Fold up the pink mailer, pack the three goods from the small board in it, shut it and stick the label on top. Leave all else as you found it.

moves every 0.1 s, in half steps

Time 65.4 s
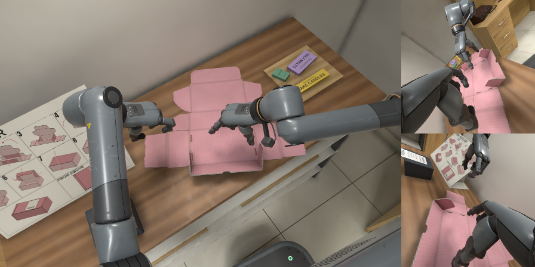C561 R509685348493600498410495544070t516488622i529605624m506544575r487540567e624634334 L455673346499600507408502460028t517484608i527423608m506456575r487459567e455642253

R500502481498536504500
R499502479498536504500
R499500479498536504500
R498500482498536504500
R498502482498534504500
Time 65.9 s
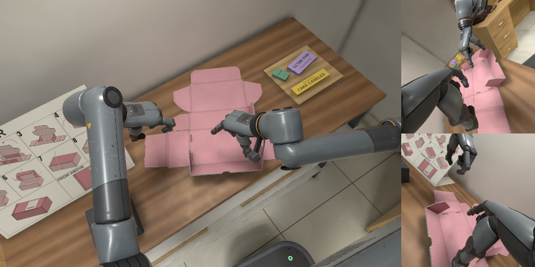C561 R508685343489599498431494572070t516488622i529605624m506544575r487540567e622645325 L455673346499600507408502460028t517484608i527423608m506456575r487459567e455642253

R500502481497534502500e479526475
R499502479497534502500e476524477
R499502479499534503500
R497502481499536503500
R497502481497536502500
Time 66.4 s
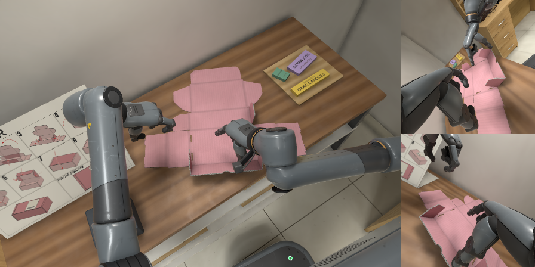C561 R508685338485599500459494591070t516488622i529605624m506544575r487540567e615653317 L455673346499600507408502460028t517484608i527423608m506456575r487459567e456642253

R500502481497534502500
R500502481497534502500
R499502479498536504500e467518474
R498500482498532504500
R498500489498520501500
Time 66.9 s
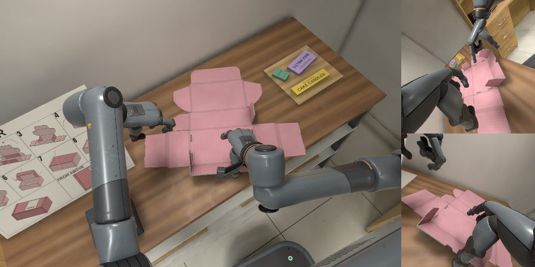C561 R507686333482598502491496600070t516488622i529605624m506544575r487540567e607658309 L455673346499600507408502460028t517484608i527423608m506456575r487459567e455642253

hold
hold
hold
hold
hold
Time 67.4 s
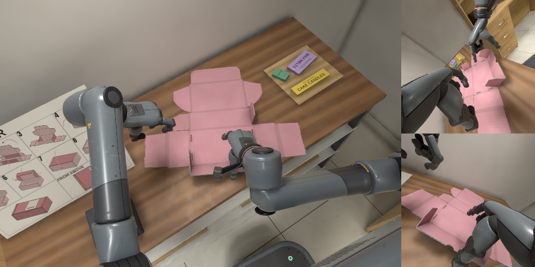C561 R507686332482598502494496600070t516488622i529605624m506544575r487540567e606659308 L455673346499600507408502460028t517484608i527423608m506456575r487459567e455642253

L501498497
L503498498
L502500499
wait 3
Rm500500501
Rm500502513r500499505
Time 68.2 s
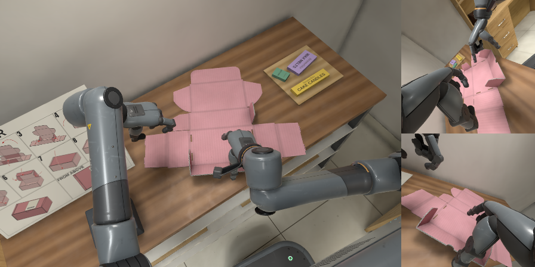C561 R507686332482598502494496600070t516488622i529605624m506544575r487540567e606659308 L455673345499600507408502460028t517484608i527423608m506456575r487459567e455642253

Ri500501500m500515534r500503528
Rm500545546r498531551
Rm500553534r496559547
Rm500545515r495557524
Rm500524501
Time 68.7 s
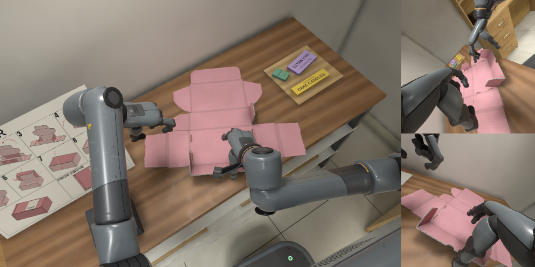C561 R507686332482598502494496600096t516488622i529605624m506596625r484590623e606659308 L455673345499600507408502460028t517484608i527423608m506456575r487459567e455642253

Rm500512499r499515498
Rm500505499r499509499
hold
Rt500509502i500498501m500497500r500499499
R502508499t500511502i500495501m500495500r500495500
